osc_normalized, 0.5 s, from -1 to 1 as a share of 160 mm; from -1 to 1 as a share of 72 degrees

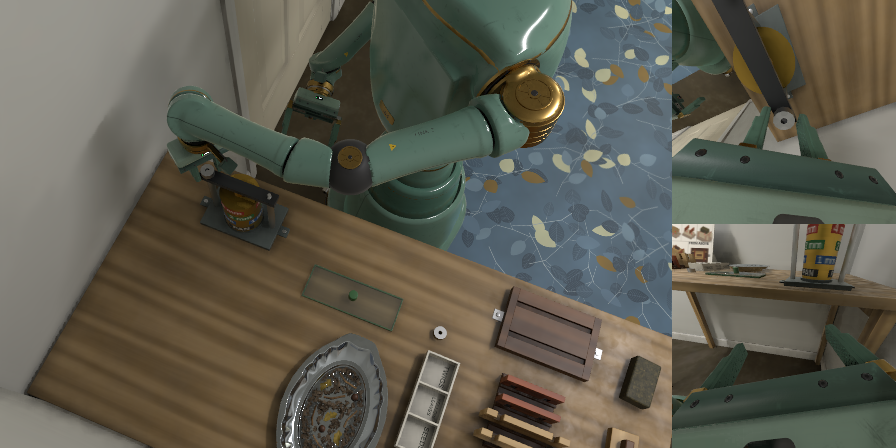R 291 -110 768, 63 76 -13, 76 -59 26, 110. L 564 -27 977, 0 0 -100, 100 7 0, 37. Base. Camera 660 576 2083, -23 -32 -92, -88 47 6

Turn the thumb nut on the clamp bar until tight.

[0.000, 0.000, 0.000, 0.000, 0.000, 0.000, -1.00, 0.002, -0.001, 0.000, 0.001, 0.001, 0.304, 0.56, 0.000, 0.000, 0.000]
